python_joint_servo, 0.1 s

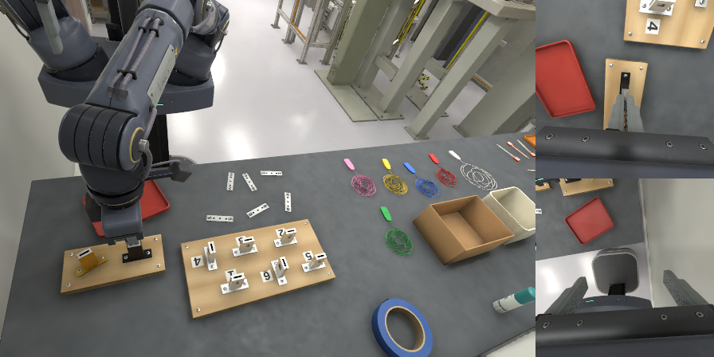R joints -27 17 -2 84 -18 88 28, 427 -127 317, 0 0 -100, 0 -100 0, 110. L joints -24 71 -15 37 -5 78 114, 646 18 96, 0 0 -100, 100 9 0, 2. Torso joints 534. Camera 930 92 575, -60 31 -73, 24 95 20
right.servo_j([-0.470, 0.296, -0.028, 1.473, -0.307, 1.530, 0.480])
right.gripper.move(0.110)
left.servo_j([-0.411, 1.239, -0.263, 0.651, -0.085, 1.366, 1.995])
left.gripper.move(0.002)
torso.move(0.534)

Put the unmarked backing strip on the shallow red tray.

left.servo_j([-0.423, 1.214, -0.265, 0.611, -0.084, 1.434, 1.995])
left.gripper.move(0.000)
